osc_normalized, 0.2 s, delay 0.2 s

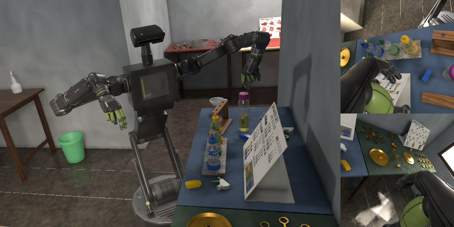R 455 -287 1115, 10 2 -99, 97 22 11, 73, tips 15 3 125, 24 91 125, 7 91 125, -10 40 66, -22 39 60. L 444 422 1147, -2 36 -93, 2 93 36, 51, tips 15 -14 124, 24 -80 126, 7 -80 125, -10 -40 66, -21 -39 59. Base. Camera 1596 -424 1642, -87 29 -41, 36 93 -11

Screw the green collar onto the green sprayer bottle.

[0.000, 0.000, 0.000, 0.000, 0.000, 0.000, -0.51, 0.000, 0.000, 0.000, 0.000, 0.000, 0.000, 0.000, 0.000, 0.000, 0.000, 0.000, 0.000, 0.000, 0.000, 0.000, 0.077, 0.159, -0.002, -0.010, -0.053, 0.371, -0.08, 0.000, 0.000, 0.000, 0.000, 0.000, 0.000, 0.000, 0.000, 0.000, 0.000, 0.000, 0.000, 0.000, 0.000, 0.000, 0.000, 0.000, 0.000]
